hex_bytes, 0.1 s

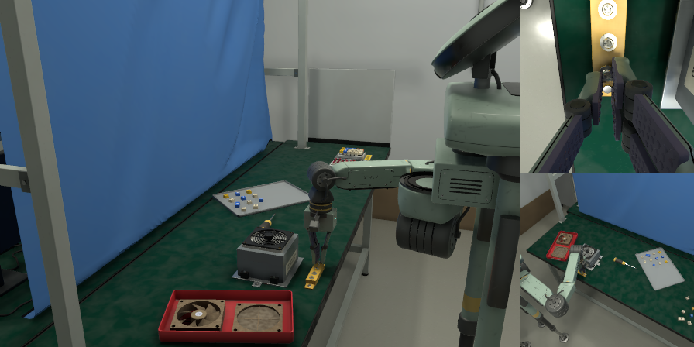R 159 670 1253, 0 100 0, -94 0 35, 7. Base. Camera 712, -1 31 95, 100 2 0

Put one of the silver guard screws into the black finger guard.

7F581A73B800800800F2E800800800
